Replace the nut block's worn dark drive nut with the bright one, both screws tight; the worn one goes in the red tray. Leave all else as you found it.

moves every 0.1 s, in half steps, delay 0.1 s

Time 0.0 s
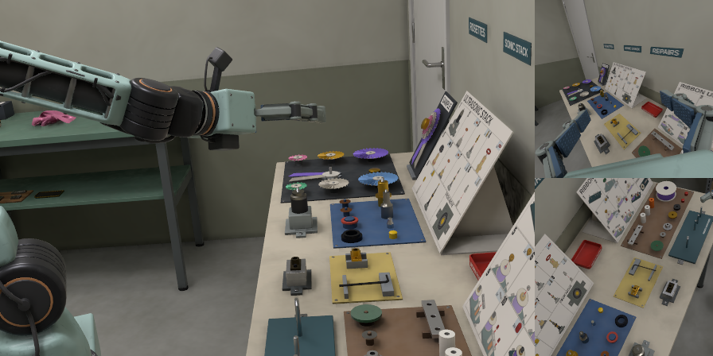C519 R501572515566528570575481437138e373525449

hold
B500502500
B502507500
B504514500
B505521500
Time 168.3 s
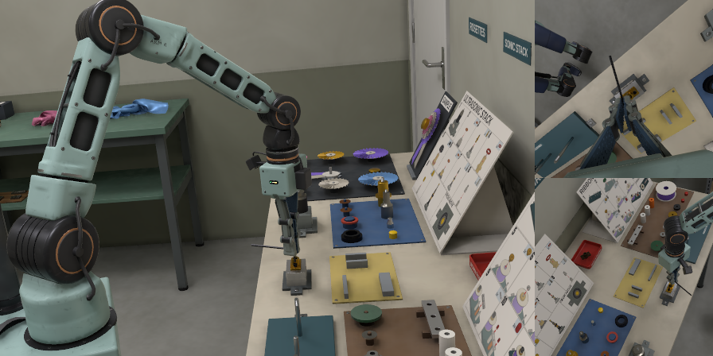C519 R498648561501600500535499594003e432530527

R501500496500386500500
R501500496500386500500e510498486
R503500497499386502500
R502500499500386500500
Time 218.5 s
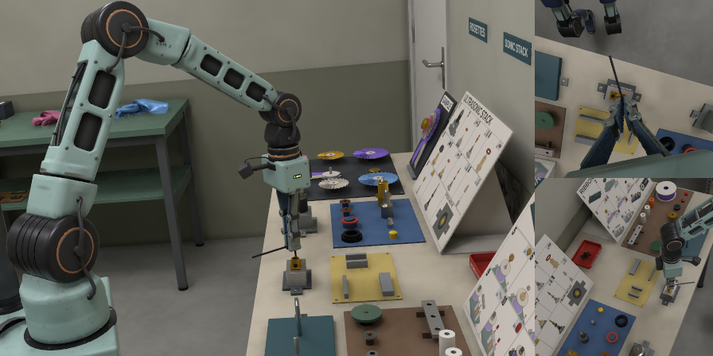C519 R499648567500600500445500584003e434532530

R502500499500382500500
R504500499500380500500e513500485
R504500499500380500500
R504500501500380500500
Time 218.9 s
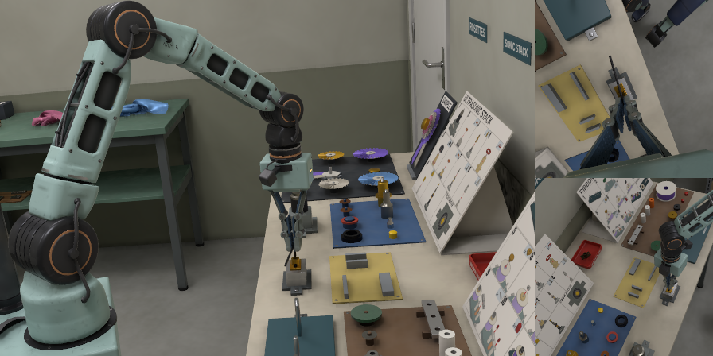C519 R500648567500600501400500500003e438532524

R504500501500382500500
R503500503500380500500
R503500503500382500500
R503500505500384500500
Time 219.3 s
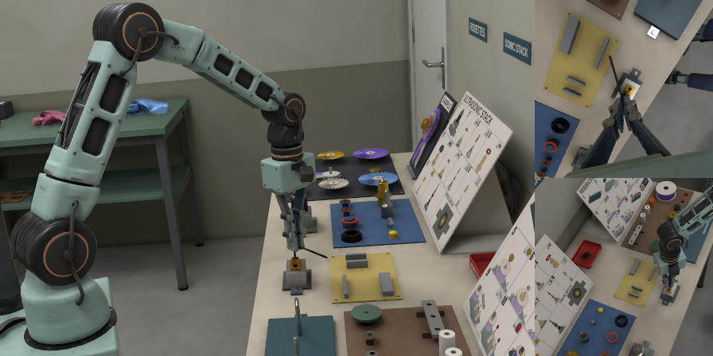C519 R500649567500600500430500429003e441532521

R501500504502382501500
R501500504502386501500e513502485
R499502502500410500500
R499502502500438500500
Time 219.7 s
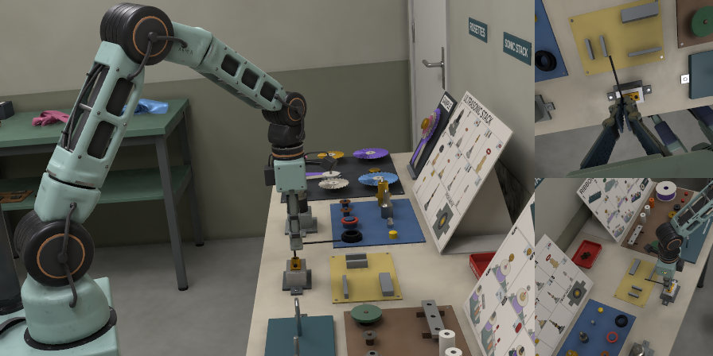C519 R500649568500600500510500401003e445532517

R499502502500464500500
hold
R500500500
hold
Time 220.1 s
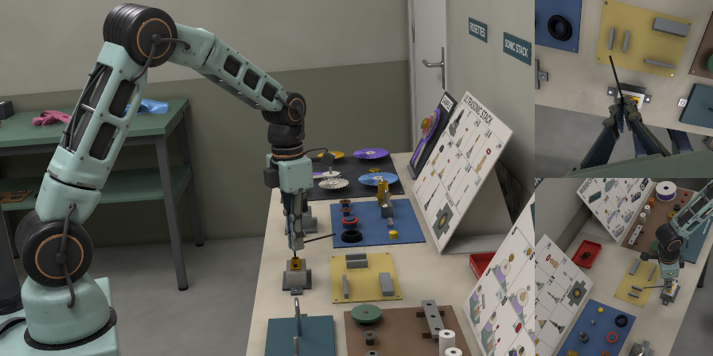C519 R500649568500600500539500408003e446533516

hold
R500502500
hold
R500506500
R500506500500504500500
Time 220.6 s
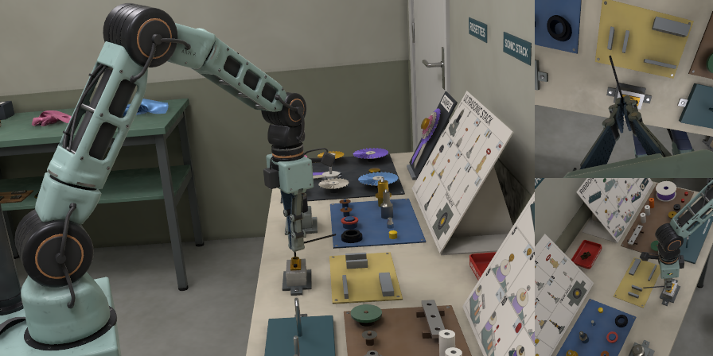C519 R500650568500600500539500408003e447533516

R501506498500526500500
R499504498500554500500
R499502496500582500500
R499502496500604500500
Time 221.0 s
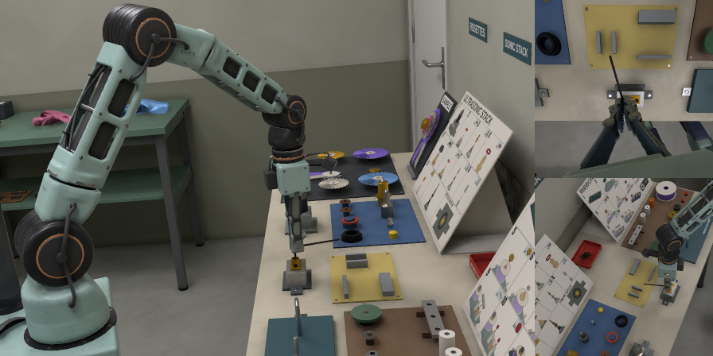C519 R500650568501600501511501401003e446533517

R499502496498610499500
R497502497498612499500
R497502497500614500500
R497502497500614500500e480500523
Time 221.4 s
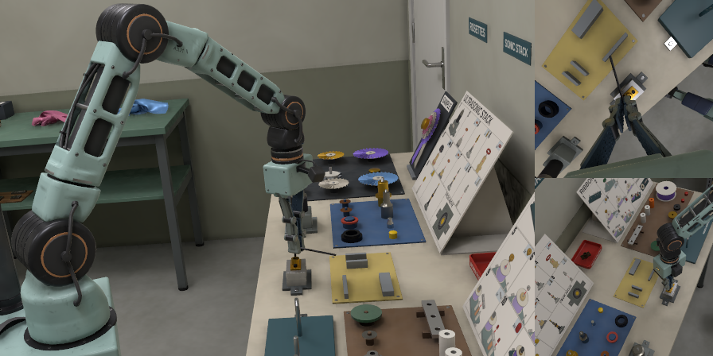C519 R500650567501600500434501424003e443532521

R496502499499612502500
R496502499499612502500
R496502501500614500500
R496502501498612499500
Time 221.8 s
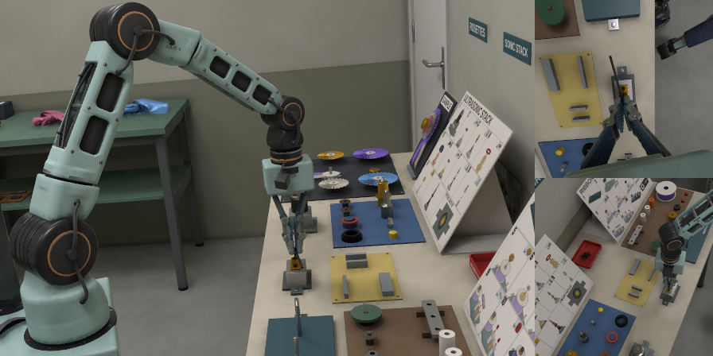C519 R499650567501600501400501499003e439532525

R497502503500614500500
R497502503500614500500e482504526
R497502503500614500500
R499502504500612500500
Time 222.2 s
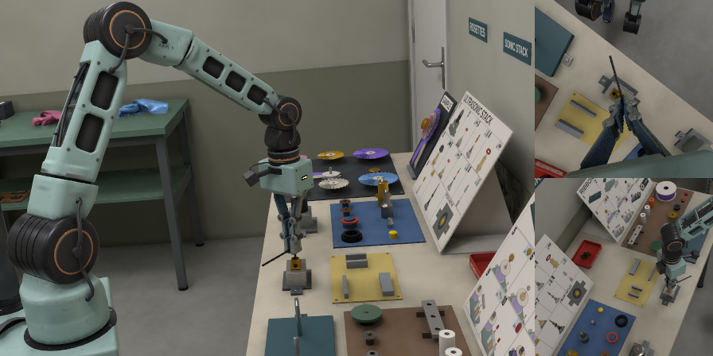C519 R498650567501600500443500582003e434533531

R499502504500612500500
R501502504500612500500
R501502504500612500500e480510532
R501502502500612500500
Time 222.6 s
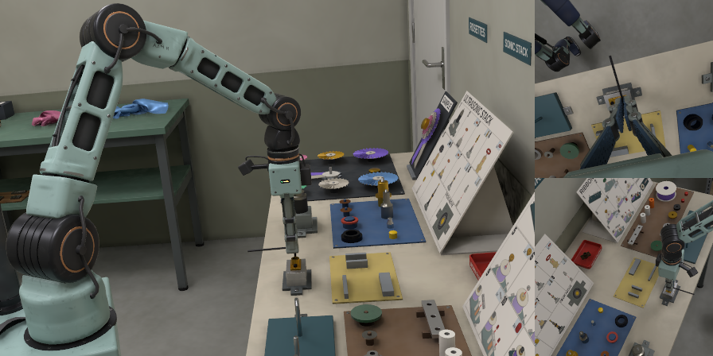C519 R498650568500600501523499597003e430534536

R503502503500612500500
R503502503498612499500
R504502501498612499500
R504502501499612498500
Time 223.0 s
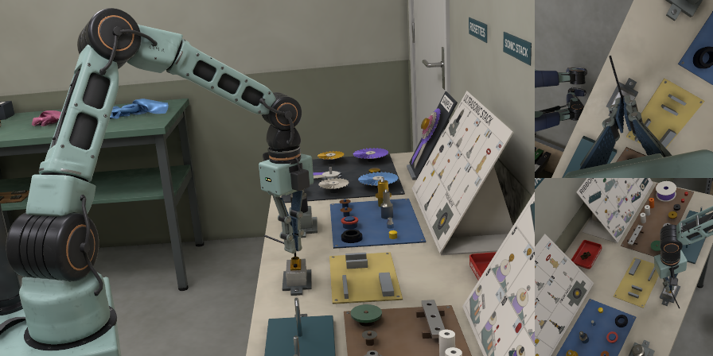C519 R499650569500600500583499556003e428536541

R504502499500614500500e478520537
R504502499500612500500
R504502499498612499500
R502502499498612499500
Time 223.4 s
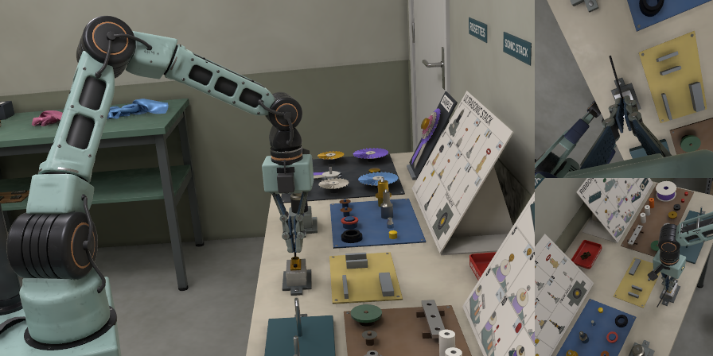C519 R500650569501600501593500464003e423542550

R503502497498612499500
R503502497498608499500
R501502496498588499500
R501502498500562500500
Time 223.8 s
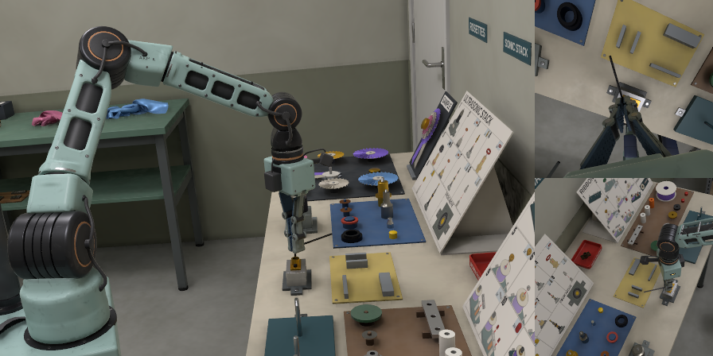C519 R500650569501600501547500412003e421545555

R501502498500534500500
hold
hold
R500496500499494502500
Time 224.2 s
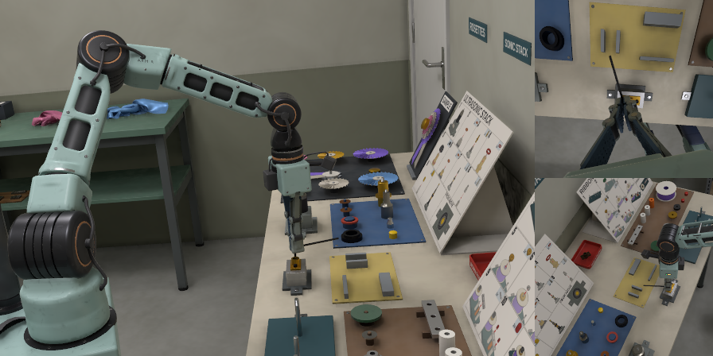C519 R501650568501600501527500404003e419547557

R500490500499482502500e499498498
R498490501500452500500
R498492501500422500500
R498498501500400500500
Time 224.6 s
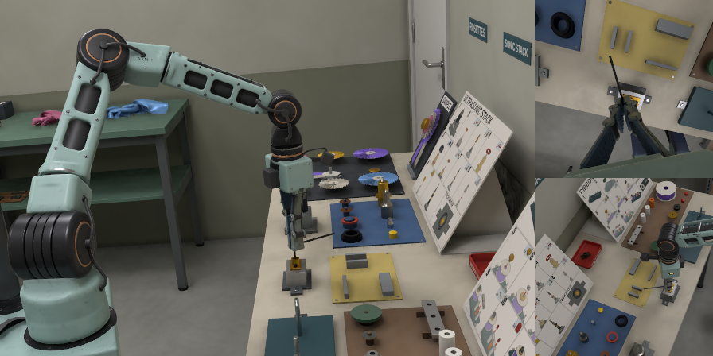C519 R500648569501600500550500414003e420547556

R499500504500386500500
R495500503500382500500
R496500501500384500500
R496500499502382501500
